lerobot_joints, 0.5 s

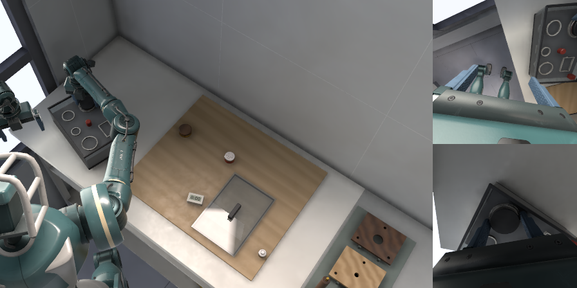R joints 80 27 -71 50 74 -95 49, 619 -261 880, 0 0 -100, -47 -88 0, 64. L joints 108 5 -91 75 -73 95 -109, 463 -42 1028, 0 0 -100, 0 -100 0, 110. Torso joints 335. Base. Camera -528 -288 2386, 46 -21 -86, -36 -93 3
{"right_j1.pos": 80.2, "right_j2.pos": 26.5, "right_j3.pos": -71.4, "right_j4.pos": 49.6, "right_j5.pos": 74.2, "right_j6.pos": -94.9, "right_j7.pos": 48.9, "right_grip.pos": 58, "left_j1.pos": 107.7, "left_j2.pos": 4.6, "left_j3.pos": -91.1, "left_j4.pos": 74.7, "left_j5.pos": -73.0, "left_j6.pos": 94.9, "left_j7.pos": -109.3, "left_grip.pos": 100, "t1.pos": 335.2, "forward.pos": 0.0, "left.pos": 0.0, "turn_left.pos": 0.0}

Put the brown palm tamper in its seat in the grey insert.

{"right_j1.pos": 83.2, "right_j2.pos": 34.2, "right_j3.pos": -69.2, "right_j4.pos": 58.5, "right_j5.pos": 76.4, "right_j6.pos": -101.2, "right_j7.pos": 49.9, "right_grip.pos": 58, "left_j1.pos": 107.8, "left_j2.pos": 4.4, "left_j3.pos": -91.1, "left_j4.pos": 74.5, "left_j5.pos": -73.0, "left_j6.pos": 94.9, "left_j7.pos": -109.3, "left_grip.pos": 100, "t1.pos": 335.0, "forward.pos": -0.1, "left.pos": -0.1, "turn_left.pos": 0.0}
